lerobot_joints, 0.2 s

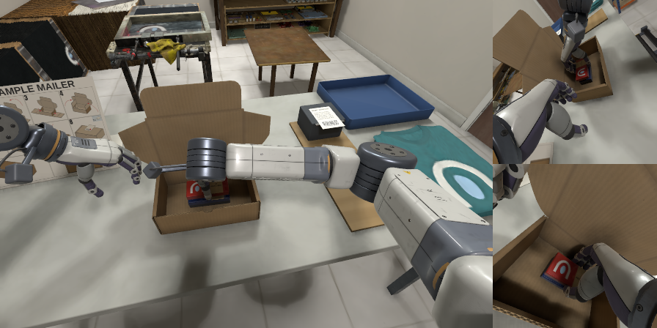R joints 67 20 -80 105 33 -92 81, 540 1 58, 0 0 -100, 100 -3 0, 50, tips 15 15 124, 21 80 125, 4 80 125, -13 80 121, -27 77 109. L joints 53 50 -42 104 89 -79 -28, 522 195 133, 0 0 -100, -34 94 0, 62, tips 15 -8 124, 21 -85 125, 4 -86 125, -13 -86 121, -28 -88 109. Torso joints 640. Base. Head -12 46. Camera 129 -17 553, 68 -14 -72, -21 -98 0
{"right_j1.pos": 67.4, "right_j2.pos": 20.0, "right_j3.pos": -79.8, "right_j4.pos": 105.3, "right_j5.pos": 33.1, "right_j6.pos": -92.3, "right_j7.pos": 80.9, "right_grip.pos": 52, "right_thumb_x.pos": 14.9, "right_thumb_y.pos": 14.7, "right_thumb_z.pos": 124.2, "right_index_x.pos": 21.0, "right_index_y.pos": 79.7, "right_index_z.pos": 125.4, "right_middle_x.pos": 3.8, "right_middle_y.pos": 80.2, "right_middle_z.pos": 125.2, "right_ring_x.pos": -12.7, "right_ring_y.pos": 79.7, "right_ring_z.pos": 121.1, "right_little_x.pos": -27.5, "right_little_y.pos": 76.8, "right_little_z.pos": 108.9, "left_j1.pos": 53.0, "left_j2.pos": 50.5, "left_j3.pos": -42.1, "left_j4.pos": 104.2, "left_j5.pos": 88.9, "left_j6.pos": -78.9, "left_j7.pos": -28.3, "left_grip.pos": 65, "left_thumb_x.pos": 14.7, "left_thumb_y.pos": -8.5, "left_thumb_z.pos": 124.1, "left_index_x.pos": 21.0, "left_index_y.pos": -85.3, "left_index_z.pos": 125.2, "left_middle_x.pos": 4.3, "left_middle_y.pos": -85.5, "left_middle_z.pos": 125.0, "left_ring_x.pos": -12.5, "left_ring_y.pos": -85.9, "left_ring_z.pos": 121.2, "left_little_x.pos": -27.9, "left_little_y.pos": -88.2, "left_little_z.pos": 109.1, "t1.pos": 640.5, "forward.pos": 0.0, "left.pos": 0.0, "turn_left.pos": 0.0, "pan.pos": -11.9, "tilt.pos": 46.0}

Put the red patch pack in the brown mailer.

{"right_j1.pos": 66.6, "right_j2.pos": 20.1, "right_j3.pos": -80.3, "right_j4.pos": 104.9, "right_j5.pos": 32.1, "right_j6.pos": -91.6, "right_j7.pos": 81.1, "right_grip.pos": 37, "right_thumb_x.pos": 14.9, "right_thumb_y.pos": 20.7, "right_thumb_z.pos": 124.2, "right_index_x.pos": 21.0, "right_index_y.pos": 76.2, "right_index_z.pos": 125.4, "right_middle_x.pos": 3.8, "right_middle_y.pos": 78.5, "right_middle_z.pos": 125.0, "right_ring_x.pos": -12.5, "right_ring_y.pos": 78.7, "right_ring_z.pos": 121.7, "right_little_x.pos": -27.6, "right_little_y.pos": 76.9, "right_little_z.pos": 108.9, "left_j1.pos": 53.0, "left_j2.pos": 50.5, "left_j3.pos": -42.1, "left_j4.pos": 104.2, "left_j5.pos": 88.9, "left_j6.pos": -78.9, "left_j7.pos": -28.3, "left_grip.pos": 65, "left_thumb_x.pos": 14.7, "left_thumb_y.pos": -8.2, "left_thumb_z.pos": 124.1, "left_index_x.pos": 20.9, "left_index_y.pos": -85.0, "left_index_z.pos": 125.2, "left_middle_x.pos": 4.4, "left_middle_y.pos": -85.1, "left_middle_z.pos": 125.0, "left_ring_x.pos": -12.5, "left_ring_y.pos": -85.6, "left_ring_z.pos": 121.2, "left_little_x.pos": -27.7, "left_little_y.pos": -87.3, "left_little_z.pos": 109.1, "t1.pos": 640.5, "forward.pos": 0.0, "left.pos": 0.0, "turn_left.pos": 0.0, "pan.pos": -12.0, "tilt.pos": 46.0}
